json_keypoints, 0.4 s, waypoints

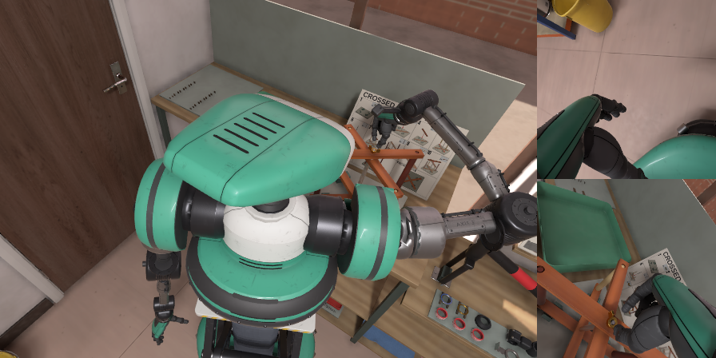R 438 -300 1171, -8 -3 -100, 96 28 -8, 10, tips 15 29 124, 15 64 126, 6 44 74, -9 41 66, -22 39 59. L -5 332 445, 5 -47 -88, 40 -80 45, 96, tips 15 12 123, 21 -106 124, 4 -106 125, -13 -107 122, -28 -104 102. Base. Camera -362 -20 1829, 66 4 -75, 13 -99 6
{"right": {"points": [447.5, -297.4, 1290.6, 423.7, -304.7, 1172.2, 452.9, -296.3, 1169.8], "thumb": [15.5, 28.6, 124.1], "index": [15.3, 64.4, 125.9], "middle": [5.8, 43.8, 74.5], "ring": [-9.5, 40.7, 66.3], "little": [-21.5, 39.4, 59.2]}, "left": {"points": [-11.4, 388.3, 550.9, 18.1, 285.6, 471.1, -28.3, 378.3, 419.0], "thumb": [15.1, 12.0, 123.1], "index": [21.1, -105.7, 124.2], "middle": [4.0, -106.2, 125.3], "ring": [-12.5, -106.9, 121.5], "little": [-28.1, -104.4, 102.2]}, "base": [0.0, 0.0, 0.000]}

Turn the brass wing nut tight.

{"right": {"points": [439.0, -289.3, 1290.2, 431.1, -312.9, 1171.8, 441.5, -284.3, 1169.4], "thumb": [15.3, 28.5, 124.0], "index": [15.2, 64.5, 125.9], "middle": [5.7, 43.7, 74.5], "ring": [-9.5, 40.7, 66.4], "little": [-21.4, 39.4, 59.2]}, "left": {"points": [-11.3, 388.4, 550.6, 18.2, 285.9, 470.8, -28.2, 378.6, 418.8]}}
